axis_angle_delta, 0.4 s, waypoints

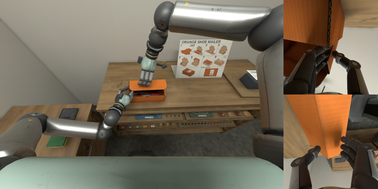R 537 -3 203, -6 26 -96, -100 -6 4, 54, tips 0 -37 145, 23 35 146, 0 35 147, -23 35 147. L 544 85 112, 95 -29 -12, 29 96 1, 0, tips 0 12 144, 23 -5 146, 0 -5 146, -23 -5 145. Base. Head 0 53. Camera 129 4 594, 60 0 -80, 0 -100 0

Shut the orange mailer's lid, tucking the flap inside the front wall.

right position: 0.0 -0.3 -1.6; rotation: 0.64 -0.62 -0.45 0.4; gripper: 5.4; thumb: 0.0 -0.1 0.0; index: 0.0 -0.1 0.0; middle: 0.0 0.0 0.0; ring: 0.0 0.0 0.0
left position: 0.0 -0.2 -0.1; rotation: -0.14 0.92 0.37 0.4; thumb: 0.0 -0.7 -0.2; index: 0.0 0.9 -0.4; middle: 0.0 0.4 -0.2; ring: 0.0 0.7 -0.3
base: 0.0 0.0 0.0
